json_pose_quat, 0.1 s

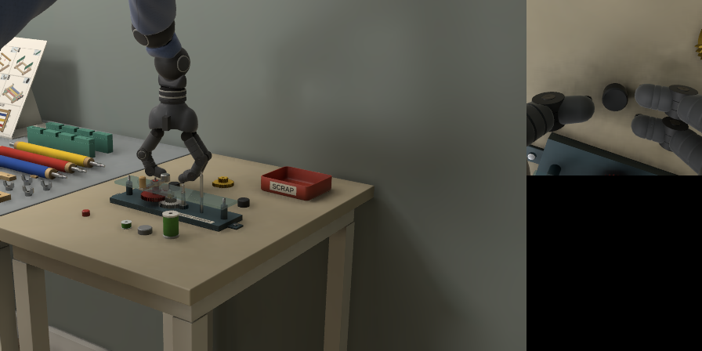R 789 -1 25, 0 0 -100, 48 -88 0, 33, tips 0 -29 159, 15 27 160, -15 27 160. Base. Camera -244 -1187 506, 72 64 -29, 67 -74 2
{"arm": {"position": [0.789, -0.001, 0.025], "rotation": [0.000, -0.969, -0.246, 0.001], "gripper": 0.033, "thumb": [0.000, -0.029, 0.159], "index": [0.015, 0.027, 0.160], "middle": [-0.015, 0.027, 0.160]}, "base": [0.000, 0.000, 0.000]}

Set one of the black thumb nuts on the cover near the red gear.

{"arm": {"position": [0.789, 0.000, 0.013], "rotation": [0.001, -0.968, -0.251, 0.002], "thumb": [0.000, -0.028, 0.159]}}
